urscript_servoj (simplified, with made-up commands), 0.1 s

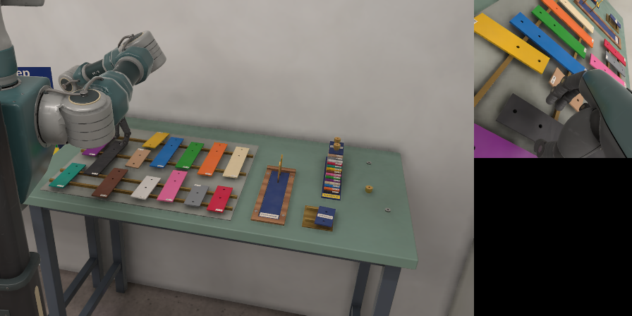R joints 98 11 -121 78 -85 100 -17, 547 -82 44, -2 -1 -100, -19 -98 1, 49, tips 15 15 124, 24 78 125, 6 78 125, -10 40 66, -21 39 60. Torso joints 683. Base. Camera -862 -474 768, 88 0 -48, 2 -100 4
servoj([1.7161, 0.1979, -2.1157, 1.3614, -1.4835, 1.7413, -0.3023])
rq_move(126)
set_thumb([0.015, 0.015, 0.124])
set_index([0.024, 0.078, 0.125])
set_middle([0.006, 0.078, 0.125])
set_ring([-0.010, 0.040, 0.066])
set_little([-0.021, 0.039, 0.060])
set_torso([0.683])
set_base([0.000, 0.000, 0.0000])

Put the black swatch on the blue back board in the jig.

servoj([1.6857, 0.1842, -2.1260, 1.3266, -1.4904, 1.7348, -0.3193])
set_ring([-0.010, 0.040, 0.067])
set_base([0.000, 0.000, 0.0002])
